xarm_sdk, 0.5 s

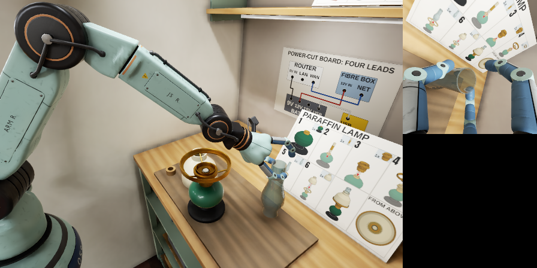R 668 -138 213, 77 -17 -61, 11 -91 40, 58, tips 0 -37 147, 32 18 147, -31 18 147. Camera 266 -525 613, 32 80 -50, 92 -39 -2
arm.set_servo_cartesian([667.7, -138.4, 213.2, 146.9, -43.2, 31.0])
arm.set_gripper_position(345)
arm.move_thumb(0.0, -37.4, 147.0)
arm.move_index(31.6, 18.3, 146.7)
arm.move_middle(-31.5, 18.4, 146.5)

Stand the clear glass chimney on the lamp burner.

arm.set_gripper_position(207)
arm.move_thumb(0.0, -28.1, 146.3)
arm.move_index(31.6, 18.9, 146.9)
arm.move_middle(-15.5, 8.8, 146.2)
